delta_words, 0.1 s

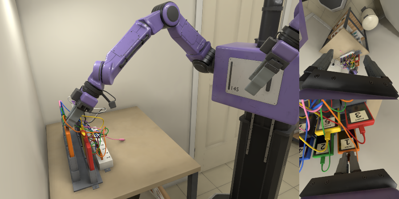R -284 343 662, -60 75 -28, 43 0 -90, 11. L 275 185 560, -45 86 24, -47 0 -88, 94. Base. Camera 1343, -1 37 93, 100 3 0

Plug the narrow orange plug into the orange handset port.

R down 12 tipright 1 close 11 L left 2 tipaway 0 B500500500
